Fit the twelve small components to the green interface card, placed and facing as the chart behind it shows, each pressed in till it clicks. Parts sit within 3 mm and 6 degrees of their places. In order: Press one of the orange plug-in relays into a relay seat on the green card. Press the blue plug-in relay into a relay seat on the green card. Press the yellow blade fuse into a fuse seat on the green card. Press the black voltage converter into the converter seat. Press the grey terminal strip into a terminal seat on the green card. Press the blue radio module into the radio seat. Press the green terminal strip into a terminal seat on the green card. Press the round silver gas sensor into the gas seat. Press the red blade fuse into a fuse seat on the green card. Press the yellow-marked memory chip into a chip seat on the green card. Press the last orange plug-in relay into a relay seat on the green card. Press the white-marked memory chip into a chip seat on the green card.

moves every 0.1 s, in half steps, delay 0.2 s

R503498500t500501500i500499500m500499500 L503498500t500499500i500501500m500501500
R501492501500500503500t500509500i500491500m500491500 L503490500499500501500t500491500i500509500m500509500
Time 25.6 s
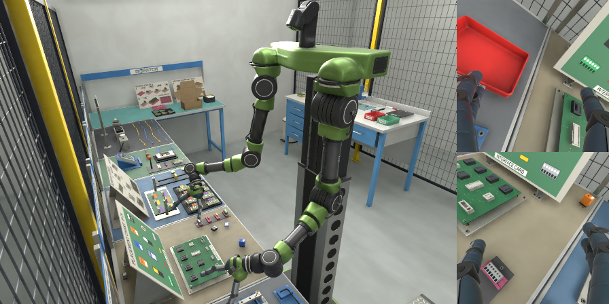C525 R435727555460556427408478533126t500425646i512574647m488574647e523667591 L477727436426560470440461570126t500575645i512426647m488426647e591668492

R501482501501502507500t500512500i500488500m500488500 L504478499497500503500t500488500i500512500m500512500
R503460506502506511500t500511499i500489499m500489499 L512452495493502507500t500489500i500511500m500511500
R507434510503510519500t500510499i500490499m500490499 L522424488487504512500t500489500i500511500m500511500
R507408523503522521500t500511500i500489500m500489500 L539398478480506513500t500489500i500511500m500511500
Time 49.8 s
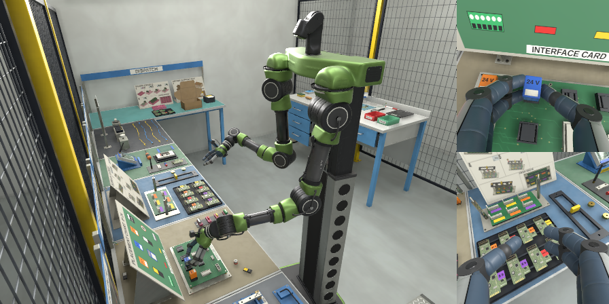C525 R457696634418557496495500600030t500476645i512523646m488523646e568677601 L447732478440571463452505588014t500515644i512484647m488484646e572676500

L500504500501496499500
L500506500
L500508500
L501508499500498500500
L503508500
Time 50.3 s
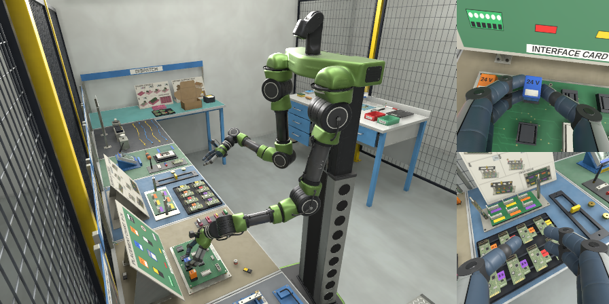C525 R457696634418557496495500600030t500476645i512523646m488523646e568677601 L447733478440571463451505587014t500515644i512484647m488484646e572676500

L503510500
L504516502
L504522502
L506528500
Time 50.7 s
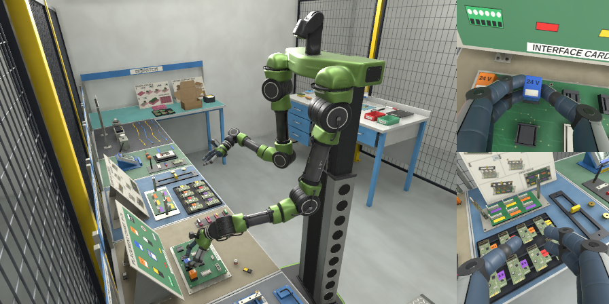C525 R457696635418557496495500600030t500476645i512523646m488523646e568677601 L447734478441571462450505587014t500515644i512484647m488484646e571676500

L506534500
L508540500t500472485i500525489m500524490
L508540500
hold
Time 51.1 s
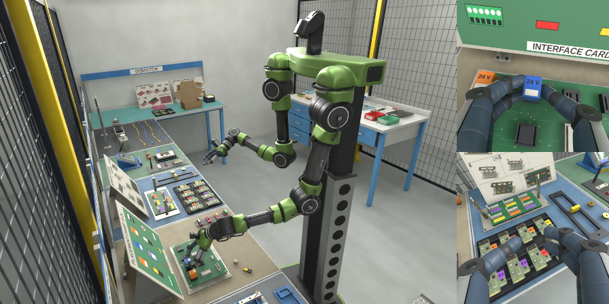C525 R458695635418557496495500600030t500476645i512523646m488523646e568676601 L447735478440570462450505587014t500515644i512484646m488484646e571676500

L506522500
L503508500
L501500499
L501500499
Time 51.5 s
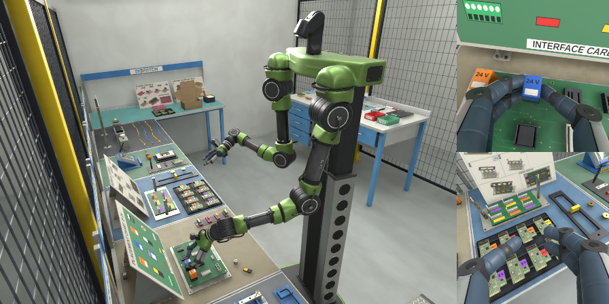C525 R458696635418557496495500600030t500476645i512523646m488523646e568676601 L447736478440570461450505587014t500515644i512484647m488483646e571676500

L501500499
hold
hold
L503498500
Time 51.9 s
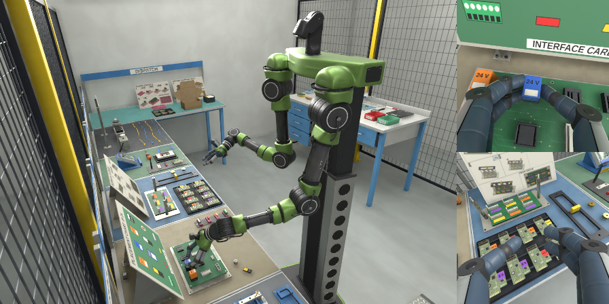C525 R457696634418557496495500600030t500476645i512523646m488523646e568677601 L447735478441571462450505587014t500515644i512484647m488483646e571676500

hold
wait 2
Lt500476488i500522491m500521491
Lt500490496i500509497m500509497
Lt500501500i500499500m500499500
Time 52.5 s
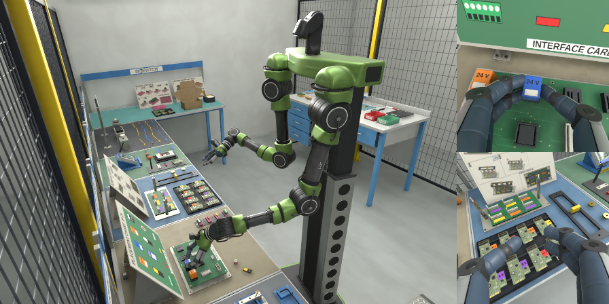C525 R457696634418557496495500600030t500476645i512523646m488523646e568677601 L447735478441571462450505587015t500515644i512484647m488483647e571676500

Lt500502500i500498500m500498500
Lt500502500i500497500m500497500
Lt500503500i500497500m500497500
Lt500505501i500495500m500496500
Li500497500
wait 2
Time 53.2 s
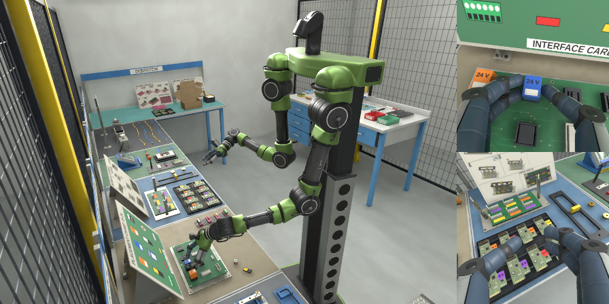C525 R457696634418557496495500600030t500476645i512523646m488523646e568677601 L447735478441571462450505587024t500520645i512479647m488479647e571676500

Lt500501500
L501490499t500501500
L500478500t500501500
L501458501
L504440504500502503500
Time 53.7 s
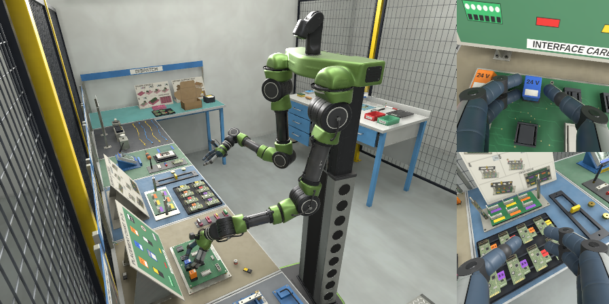C525 R457696634418557496495500600030t500476645i512523646m488523646e568677601 L447735478441571462450505587029t500523645i512477647m488477647e572676500

L513420529500508506500
L524406562501516507500
L536412600504526502500
L545432624506532495500
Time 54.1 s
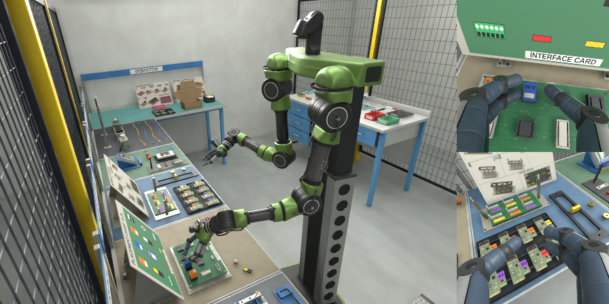C525 R457696634418557496495500600030t500476645i512523646m488523646e568677601 L447725480439570464452504588030t500524645i512477647m488477647e574676500

L548460640506538486500
L551482646505542479500
L549498650506544473500
L549512650504544469500
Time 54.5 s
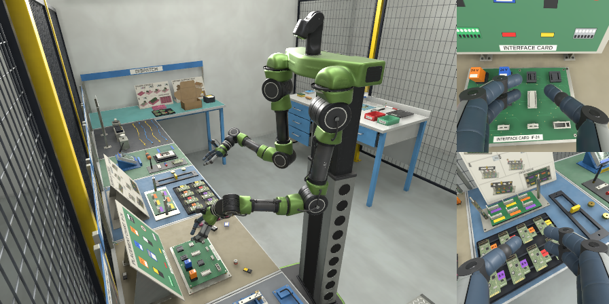C525 R457696635418557496495500600030t500476645i512523646m488523646e568677601 L454715500436573477468503595030t500524645i512477647m488477647e581677503

L549520650503544468500
L549528647500544465500
L549536647498546462500
L548542645495546459500
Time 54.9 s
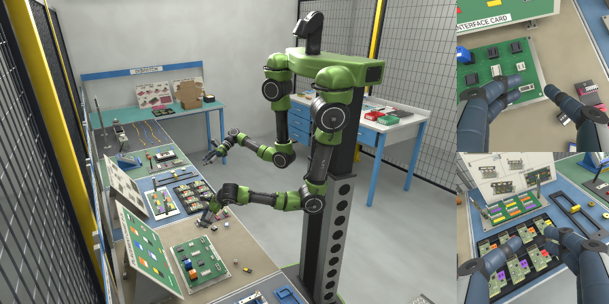C525 R457696634418557496495500600030t500476645i512523646m488523646e568677601 L461717524445583492492504600030t500524645i512477647m488477647e580677504

L545550642491544457500
L543556639488542454500
L538558625488538454500
L533558608487532455500
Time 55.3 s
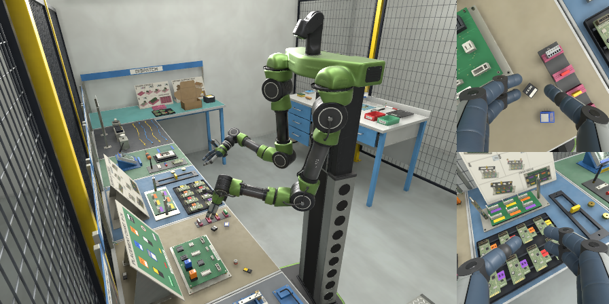C525 R457696635418557496495500600030t500476645i512523646m488523646e568677601 L469724548464593500517507598030t500524645i512477647m488477647e571676507

L524548581488524463500
L520536555490516471500
L513522529495510483500
L508510512
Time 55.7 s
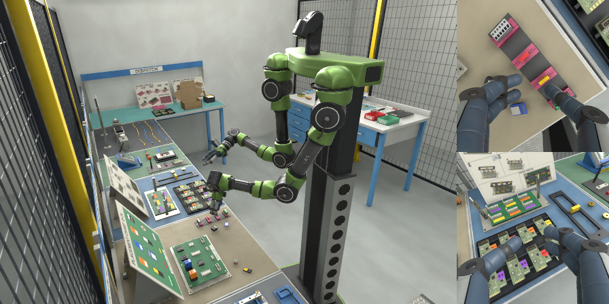C525 R457696635418557496495500600030t500476645i512523646m488523646e568677601 L474733564486599497536508593030t500524645i512477647m488477647e557671516

hold
hold
hold
hold
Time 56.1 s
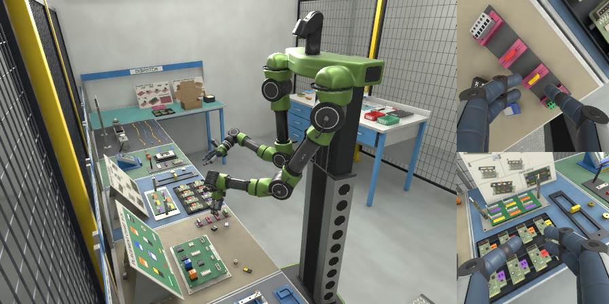C525 R457696635418557496495500600030t500476645i512523646m488523646e568677601 L475736567491600496539507592030t500524645i512477647m488477647e552669519

L503506500t500495500i500506500m500506500
L503514500500498500500
L503522500t500495500i500506499m500506500
L503524500t500499500i500502499m500501500
L504522499t500492498i500507498m500507498
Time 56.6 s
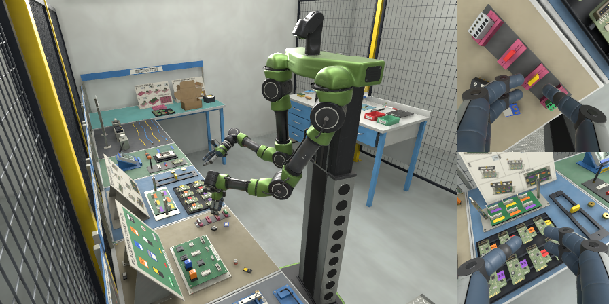C525 R457696635418557496495500600030t500476645i512523646m488523646e568677601 L475736567491600496539507592022t500520645i512481647m488481647e552669519

L503518497t500497500i500501500m500502500
Lt500492497i500506498m500507498
L501504499t500502501i500499501m500499501
hold
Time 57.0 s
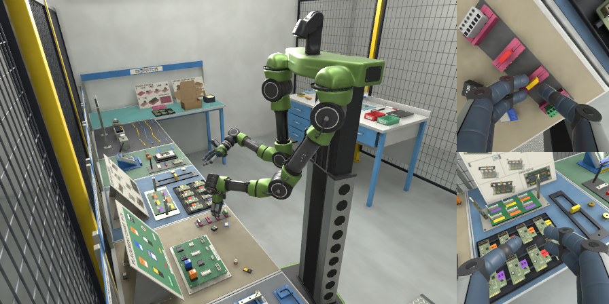C525 R457696635418557496495500600030t500476645i512523646m488523646e568677601 L475740567492600496538507592011t500515645i512486646m488486646e551668519

hold
hold
Li500499500
Lm500498500
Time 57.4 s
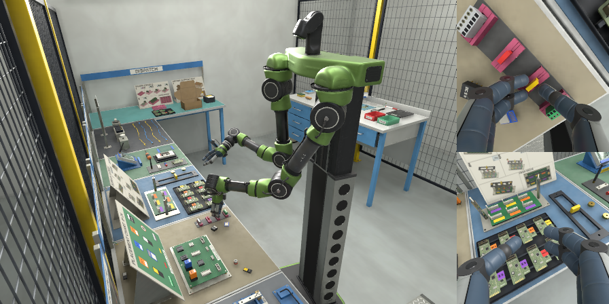C525 R457696635418557496495500600030t500476645i512523646m488523646e568677601 L475741567491600496538507592014t500516645i512485647m488486646e551668519

L503500497
Lm500498500
L504500496m500498501
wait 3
L501500499t500496500i500504500m500503500
Lt500495500i500505500m500504500
Lt500495500i500505500m500505500
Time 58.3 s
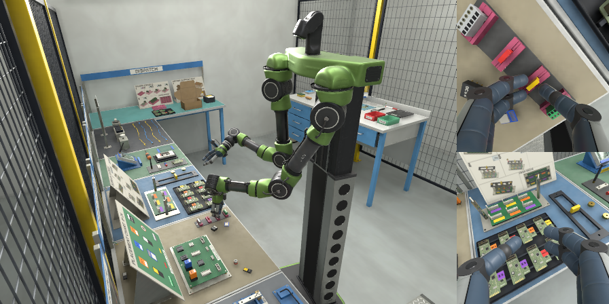C525 R457696635418557496495500600030t500476645i512523646m488523646e568677601 L475741567491600496538507592014t500516645i512485647m488485646e551668519

Lt500495500i500505500m500505500
Lt500495500i500505500m500505500
Lt500500499i500505500m500505500
Lt500501499i500504500m500505500
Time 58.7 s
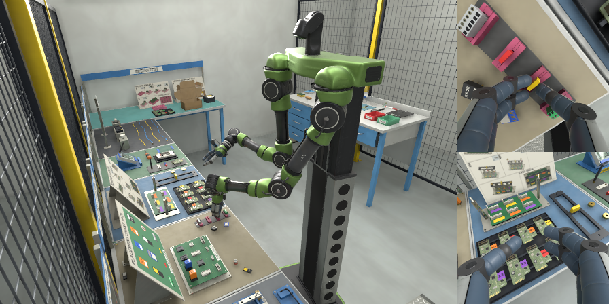C525 R457696635418557496495500600030t500476645i512523646m488523646e568677601 L475741567491600496538507592005t500512646i512490647m488489647e551668519

Lt500498499i500501499m500499500
Lt500489496i500506497m500504498
Lt500481492i500511494m500509496
L501498499500500500500t500478488i500516492m500514493
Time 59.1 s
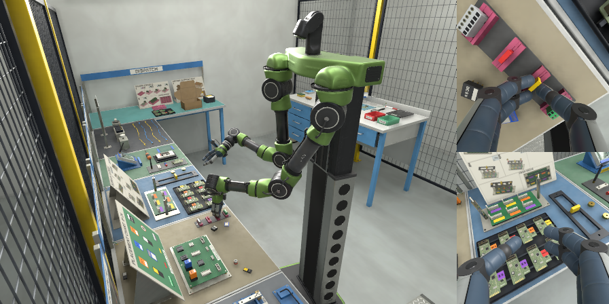C525 R457696635418557496495500600030t500476645i512523646m488523646e568677601 L475741567492600496538507592001t500512645i512494647m488493646e551668519

L500490497t500480489
L499478490i500516492
L495458467502500509500m500506497
L495446437505502517500t500484492i500517491
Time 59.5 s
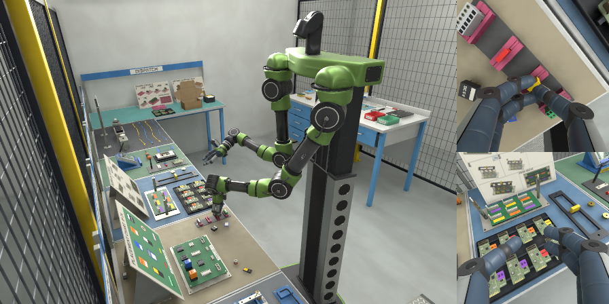C525 R457696635418557496495500600030t500476645i512523646m488523646e568677601 L475741567492600496538507592000t500507644i512494646m488501643e551668519

L490446396503502521500i500518491
L486456359500500518500
L481470336495498512500
L478484326
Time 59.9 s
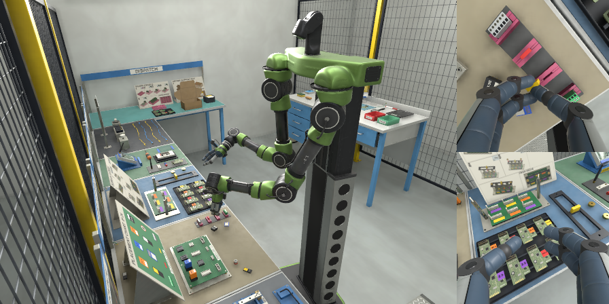C525 R457696635418557496495500600030t500476645i512523646m488523646e568677601 L474734559485599498538508592000t500505643i512494646m488500643e557671515

L475496323492496500500
L473504324493494495500
L476510336493494490500
L480516353496492487500
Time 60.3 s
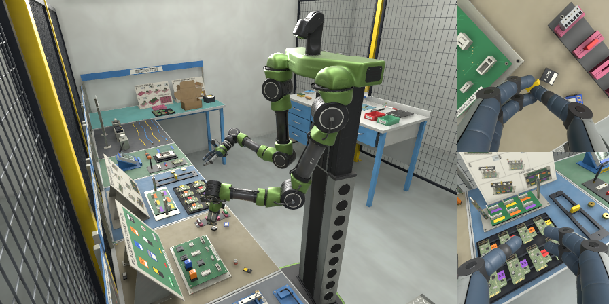C525 R457696635418557496495500600030t500476645i512523646m488523646e568677601 L470730533480598496537511592000t500505643i512494646m488500643e560673507

L486516386498494486500
L491516422499494487500t500485493i500519490
L495510456
hold
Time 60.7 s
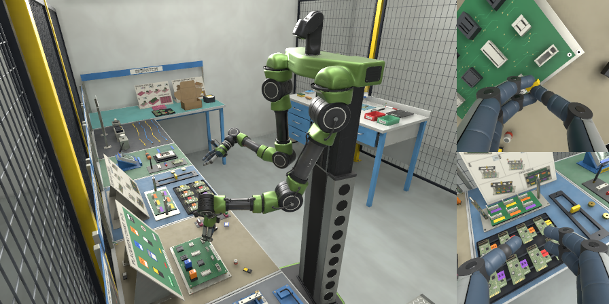C525 R457696635418557496495500600030t500476645i512523646m488523646e568677601 L467733508486599494534511593000t500505643i512494646m488500643e555671501

hold
L501498499499500499500
hold
hold
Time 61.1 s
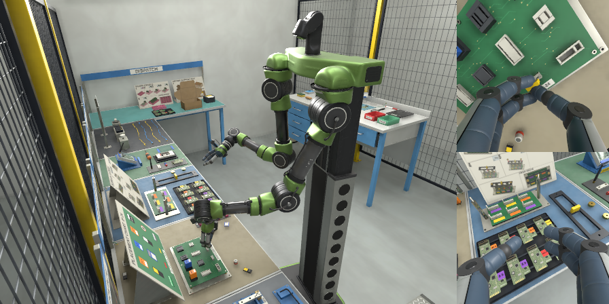C525 R457696634418557496495500600030t500476645i512523646m488523646e568677601 L466734503490599493533510594000t500505644i512494646m488500643e551670499

L503502500499500501500
L503506500497498503500
L503508500
L501508501
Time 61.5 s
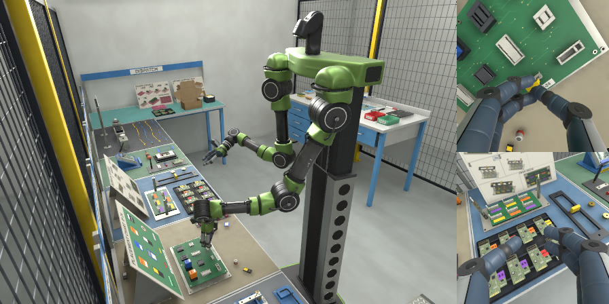C525 R457696634418557496495500600030t500476645i512523646m488523646e568677601 L466734503491599493533510594000t500505644i512494646m488500643e551670499

L501508501
L503508500
L503510500
L504514499i500520489
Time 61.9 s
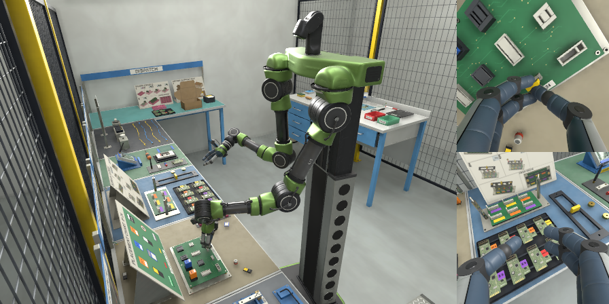C525 R457696635418557496495500600030t500476645i512523646m488523646e568677601 L466736503490599491532511594000t500505644i512494646m488500643e552670500

L504518499
L506520497
L506520497
L506520497499500499500
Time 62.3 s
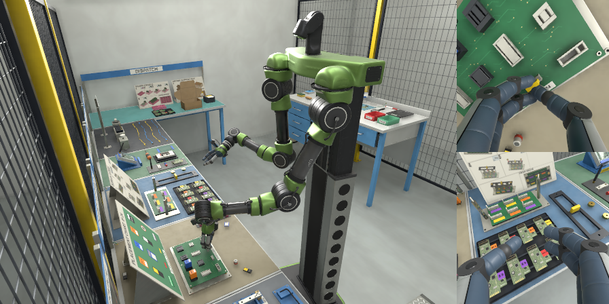C525 R457696635418557496495500600030t500476645i512523646m488523646e568676601 L466736503489599491532512594000t500505644i512494646m488500643e552670500

hold
L506520497t500484491i500516492
hold
hold
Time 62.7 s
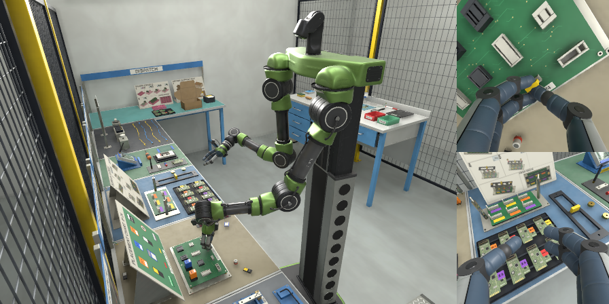C525 R458696635418557496495500600030t500476645i512523646m488523646e568676601 L466737503489599491532512594000t500504643i512494646m488500643e552670500

hold
hold
L506508495504508496500t500493497i500509496m500504498
L506502495507512493500t500501500i500501500m500501500
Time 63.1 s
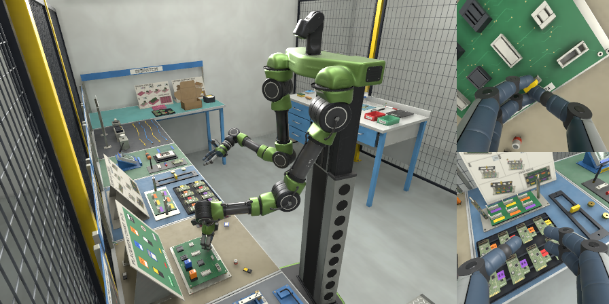C525 R457696635418557496495500600030t500476645i512523646m488523646e568677601 L466737503489599491532512594000t500503642i512493646m488499643e552670500

L504496496507512493500t500502500i500499500m500499500
L503490497t500502500i500498500m500497500
L503478497503504497500t500503500i500497499m500496500
L501470499i500497500
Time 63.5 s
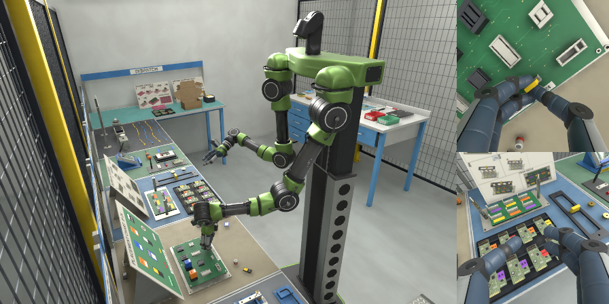C525 R457696635418557496495500600030t500476645i512523646m488523646e568677601 L466737503490599494537509592000t500505642i512491647m488498643e550669499

L501472499i500497500m500497501
L503484500
Lt500503502m500495502
Lt500505502i500499500m500494502
